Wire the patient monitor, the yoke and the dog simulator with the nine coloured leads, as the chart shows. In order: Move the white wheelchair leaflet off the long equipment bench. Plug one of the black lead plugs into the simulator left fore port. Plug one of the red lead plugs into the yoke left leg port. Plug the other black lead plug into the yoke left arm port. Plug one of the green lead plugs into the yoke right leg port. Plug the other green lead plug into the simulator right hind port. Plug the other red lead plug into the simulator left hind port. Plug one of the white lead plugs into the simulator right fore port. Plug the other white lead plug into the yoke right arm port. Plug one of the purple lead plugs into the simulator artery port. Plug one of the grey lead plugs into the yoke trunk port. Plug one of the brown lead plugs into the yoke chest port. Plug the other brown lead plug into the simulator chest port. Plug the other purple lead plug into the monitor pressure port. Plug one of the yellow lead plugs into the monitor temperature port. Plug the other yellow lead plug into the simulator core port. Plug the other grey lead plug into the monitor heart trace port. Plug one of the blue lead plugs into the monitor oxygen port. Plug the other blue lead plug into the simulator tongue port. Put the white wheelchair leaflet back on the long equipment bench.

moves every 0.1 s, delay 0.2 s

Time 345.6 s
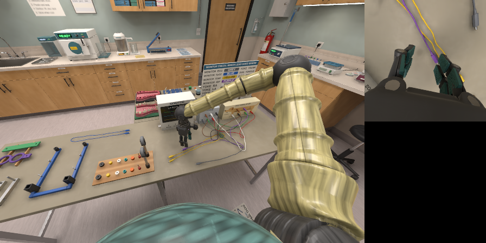C542 R511666379507600498471500404058e609545358 E484542

R503498501500486506500e519507492
R501499501500492503500
hold
hold
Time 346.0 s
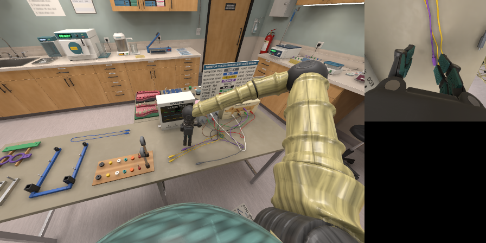C542 R513665379496600500498500400058e617548355 E484542

hold
R500501498500496500460
R501502496500491500500
R501503494500487500500
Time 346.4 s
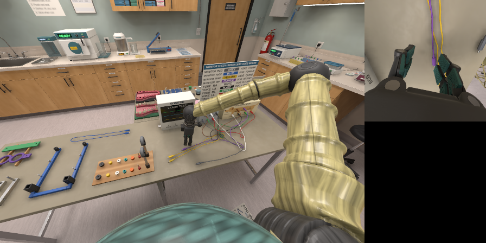C542 R513665379495600500501500400053e617548354 E484542

R501504492500483500500
R502505491500481500500e502505500
R502504492500482500500e502506500
R502503494500485500500
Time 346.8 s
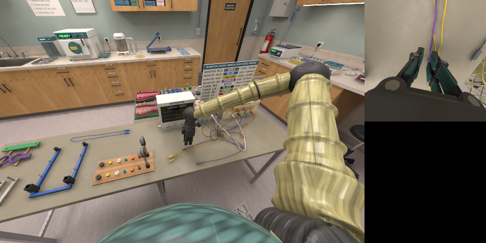C542 R513667376495600499525500403018e618549354 E484542

R501503495500489500500
R500507497
R499512499500499499500
R499515500501500497500
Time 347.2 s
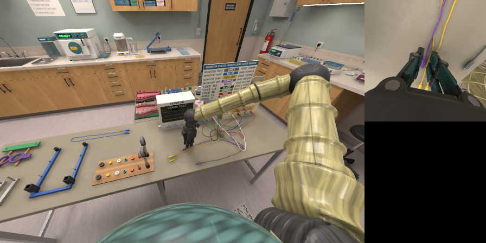C542 R514669374495600498541500409018e618550355 E484542

R499514500502500496500e487504508
R499510500502500497500
R500507500
hold
